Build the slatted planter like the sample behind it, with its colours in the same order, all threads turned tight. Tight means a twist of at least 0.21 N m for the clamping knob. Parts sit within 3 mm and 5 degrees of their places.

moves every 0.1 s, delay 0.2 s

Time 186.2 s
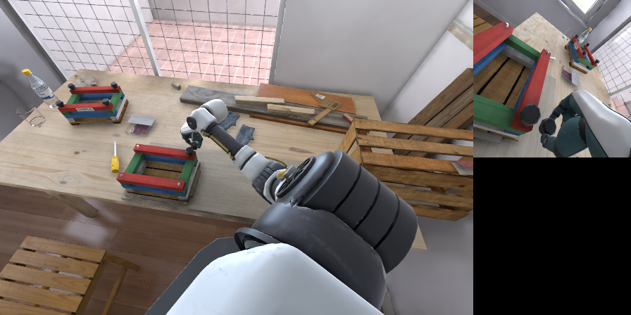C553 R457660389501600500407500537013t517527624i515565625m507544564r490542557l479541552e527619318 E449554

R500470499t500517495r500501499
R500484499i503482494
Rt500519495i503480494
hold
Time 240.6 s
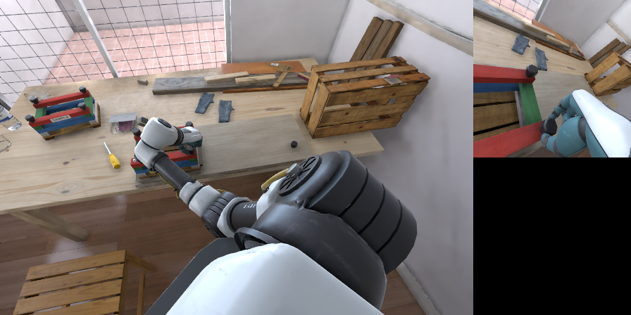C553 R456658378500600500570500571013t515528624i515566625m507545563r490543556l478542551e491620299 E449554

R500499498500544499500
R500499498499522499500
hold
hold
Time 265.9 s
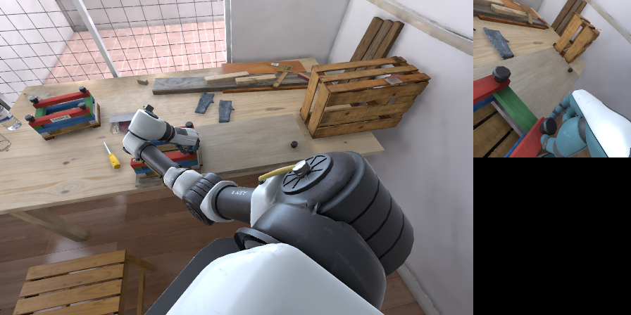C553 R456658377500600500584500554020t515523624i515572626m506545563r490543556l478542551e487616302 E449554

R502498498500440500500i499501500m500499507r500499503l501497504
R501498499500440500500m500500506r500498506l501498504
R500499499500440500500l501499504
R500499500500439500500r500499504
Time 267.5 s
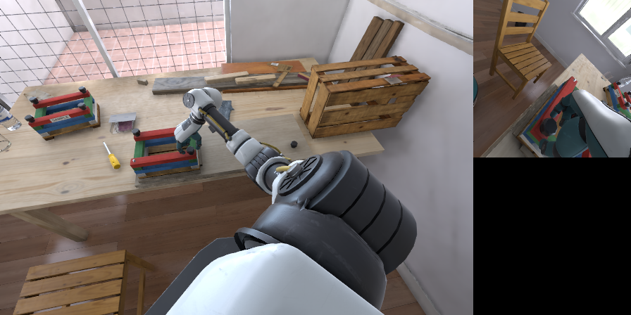C553 R456659377501600501417501444026t515518624i515576626m506543574r490540566l478539560e516611326 E449554

R500496497499471500500
R501497497
hold
hold
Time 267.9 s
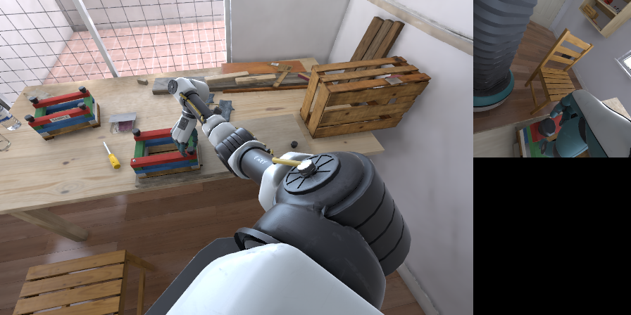C553 R456659377500600500448500415026t515518624i515576626m506543574r490540566l478539560e502603331 E449554

hold
hold
hold
R500499498
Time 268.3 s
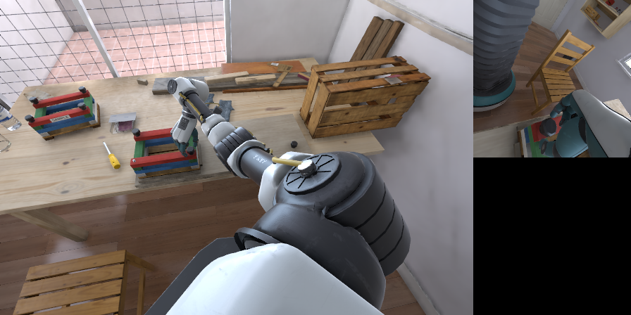C553 R456659377500600500448500415026t515518624i515576626m506543574r490540566l478539560e501603331 E449554

hold
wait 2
R501498498500501500500t500505500i500494500
R501498498500502500500
R501498499500505500500i500494500
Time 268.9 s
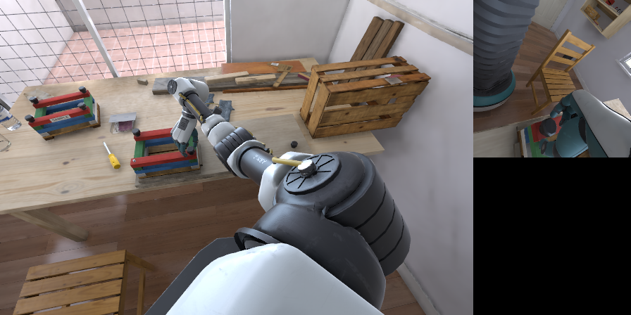C553 R456659377500600500448500415026t515519624i515575626m506543574r490540566l478539560e502603331 E449554

R501498499501510500500t500504500i500493500
R501498499501525500500i500493500
R501499499501541500500t500504500i500496499
R501498499500552500500t500501500i500499499
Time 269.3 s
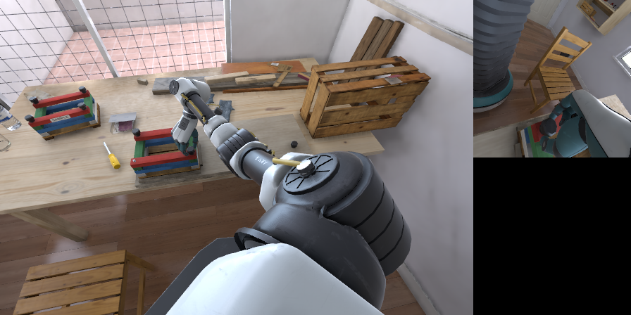C553 R456659377500600500439500421016t515524624i515568626m506543574r490540566l478539560e508607329 E449554

R501498498500556501500t501510498i502485496r500500499l500500499
R500498498500554501500t503524492i505471490m500500497r500500497l501500498
R500498498501548501500t505536485i508460481l501500497
R500498498501543501500t506536484i506460480m500500497r500500497
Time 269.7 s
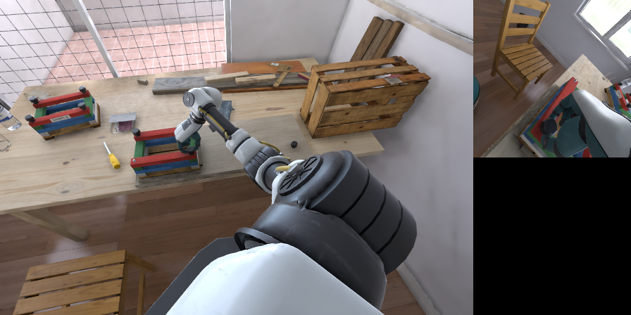C553 R456659377501600500403501477014t514526624i515567626m506544574r490540565l478539559e527617320 E449554

R500497498501542500500m500500497r500500497l501501497
R500497499500542500500t507536484m500500497r500500497
R500497499501542500500m500500497r500500497l500501498
R501497498501541500500t507536484m500500497r500500497l500500498
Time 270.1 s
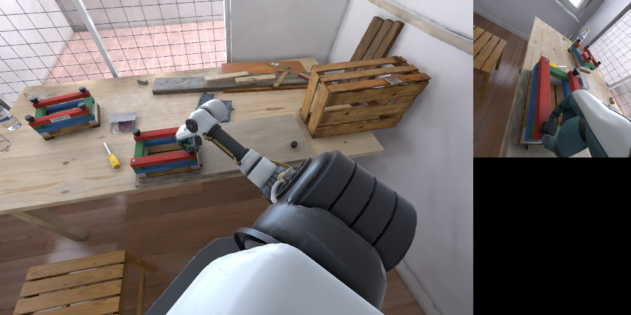C553 R456659377500600500407501536012t513527624i515566626m506544569r490540561l479539555e530624310 E449554

R501497498501541500500
R500497498501541500500m500500497r500501498l500501498
R500497498501542499500
R500497498500542499500
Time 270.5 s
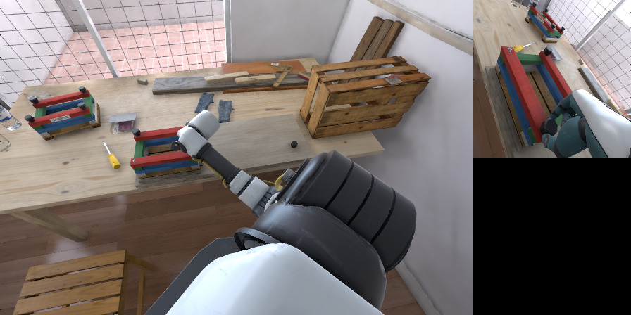C553 R456659377499600500439500579012t514528624i515566626m506544566r490540558l479540553e522629298 E449554

R500497498500542499500t508535485i507461481m500501498r500501499l500501499
R501497498500542499500
R501497498500542499500
R501497498500536499500t512535484r499501499
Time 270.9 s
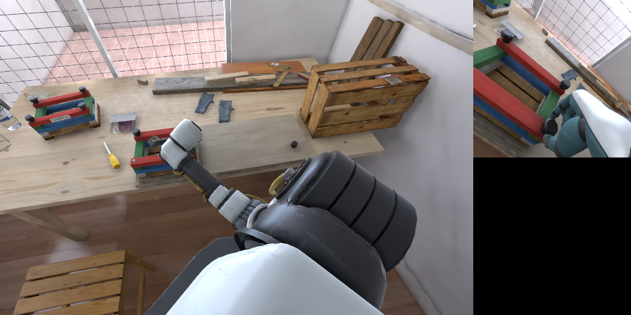C553 R456659377499600500490500600012t511528624i516566626m506544563r490542557l478541552e509628293 E449554

R501497498500526499500
R501497497500518499500t515536484
R501498498500496500500
R501498498500491500500
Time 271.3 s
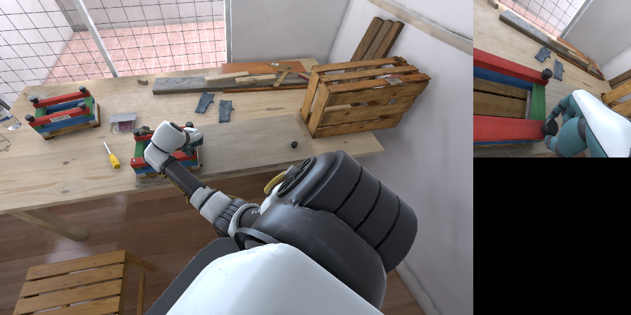C553 R456659377499600500532500595012t508528623i517566626m506545563r490542556l478542551e500626293 E449554

Rt517536484i506462481
hold
hold
Rt512527491i504472489
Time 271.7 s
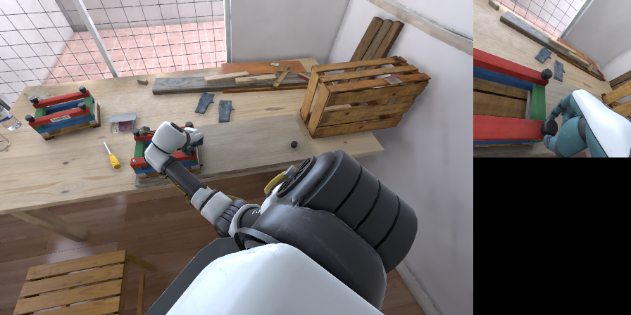C553 R456659377498600501526500597013t510527624i516566626m506545563r490542556l478542551e502627293 E449554

Rt504508498i501491498
Rt500499500i501501500
R501495498t501497500i501503500
R500487498t501495500i500505500m500500501r500500501
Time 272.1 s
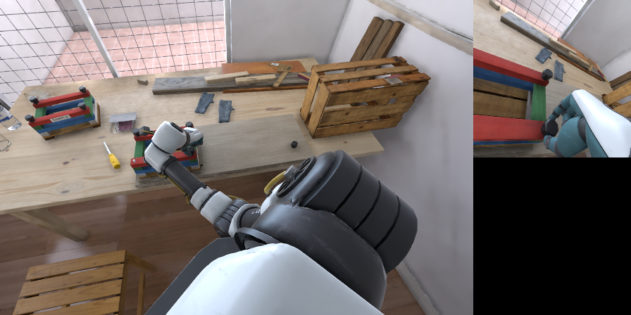C553 R456659377499600501525500597014t509526624i516566626m506545563r490542556l478542551e502627293 E449554

R500478499t504489500i500510499m500499505r500499504l500500503
R503477500t504492500i500509499m500498507l501498505
R510482502502501500500t503496501i499504500m500499507r500499506l500499503
R525492505505502500500t502500501i499500500m500500506r500499505l501498505
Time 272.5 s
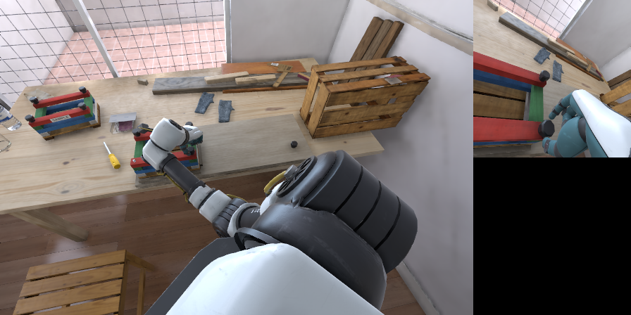C553 R456654378499600500526500596026t512518624i516575626m506544566r490542559l478542553e501626294 E449554

R541501508507503500500m500501504r500499505
R553508511508503501500t501501500m500500503r500500502
R557509512510503501500r500500501
R558509512510503501500m500500501r500500501l500500501
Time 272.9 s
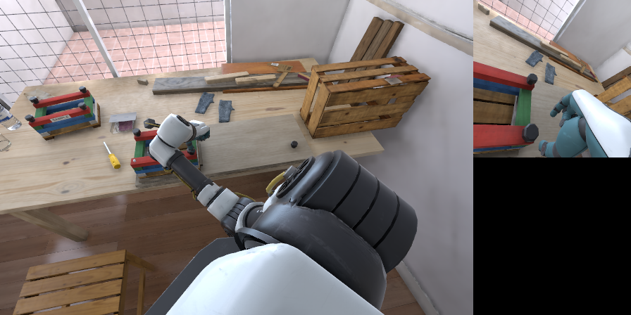C553 R467652381499600507529494595028t515517625i515577625m506544573r490540565l479539559e515629295 E449554

R557509512510504501500
R557509513510504501500
R557510513509504501500
R557510513507503501500
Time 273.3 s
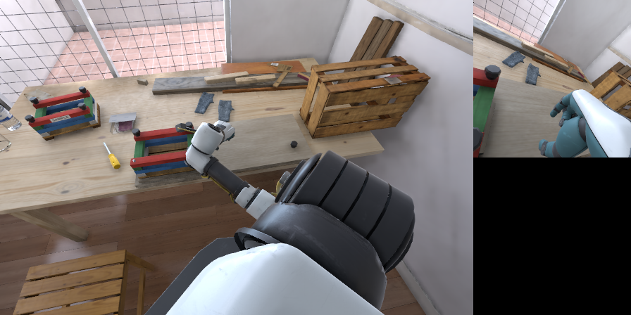C553 R490657386498598520534482592028t515517624i515577625m506543574r490540566l479539560e541628296 E449554

R557510514504503501500
R557510514500503501500
R557509515497504500500
R556509516494504500500
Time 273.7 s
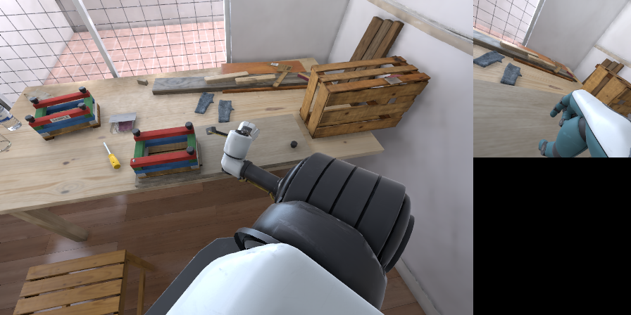C553 R512661393497596528538475589028t515517624i515577625m506543574r490540566l479539560e566616301 E449554

R556509516492504499500
R557509516490504499500
R557509516490504499500
R557508517490504499500
